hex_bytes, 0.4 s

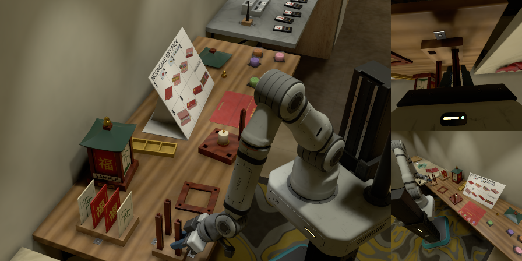R -46 1162 931, -66 70 26, -36 0 -93, 22. Base. Camera 1242, 0 62 78, 100 -1 0

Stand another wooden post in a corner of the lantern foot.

800800800800800800FF2800800800
